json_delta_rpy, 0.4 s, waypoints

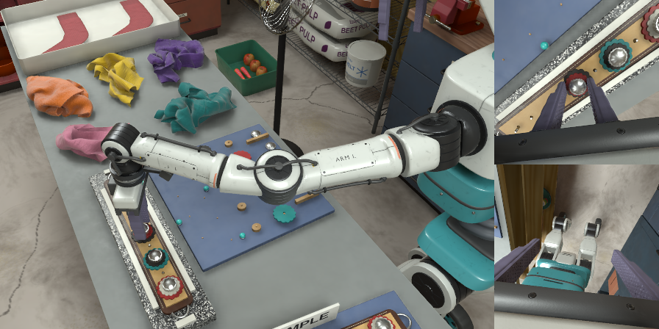R 425 -85 280, -29 12 -95, -2 -99 -12, 128. L 379 738 63, 0 0 -100, -82 57 0, 37. Base. Camera -302 909 923, 59 -40 -71, -56 -83 0

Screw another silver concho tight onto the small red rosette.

{"right": {"position": {"x": 0.0, "y": 0.3, "z": 0.1}}, "left": {"rotation": {"roll": 0.0, "pitch": 0.0, "yaw": 28.8}}, "base": {"forward": -0.1, "left": 0.1, "turn_left": 0.0}}
